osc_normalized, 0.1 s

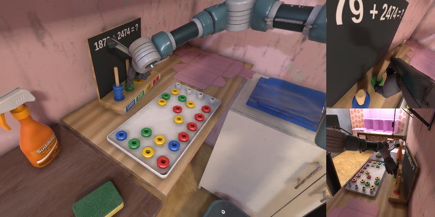R 655 47 65, 31 20 -93, 54 -84 0, 18, tips 15 25 124, 15 69 125, 6 45 62, -10 42 56, -22 41 51. Camera 170 425 457, 48 -59 -65, -74 -67 6

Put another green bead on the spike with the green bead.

[0.000, 0.000, 0.000, 0.000, 0.000, 0.000, 0.65, 0.000, -0.020, 0.000, 0.000, 0.025, 0.000, 0.000, 0.000, 0.000, 0.000, -0.012, 0.000, 0.000, 0.000, 0.000]
